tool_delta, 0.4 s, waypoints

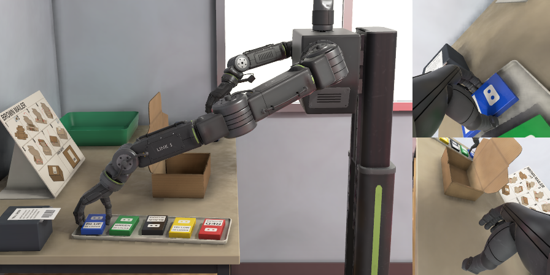R 45 464 2143, -4 100 -4, -73 -5 -68, 62, tips 13 2 104, 17 76 106, 3 77 105, -11 77 102, -23 78 90. L -304 600 1467, 0 100 0, 100 0 -5, 50, tips 13 -8 105, 18 -71 105, 3 -71 105, -10 -71 102, -23 -68 92. Base. Camera 1425, 0 25 97, 100 2 0

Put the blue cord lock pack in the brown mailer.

R501500500500500500499t500500500i500500500m500500500r500500500 L531508440500500516486t501485499i500508499m500506499r500503500l500499500 B500500500
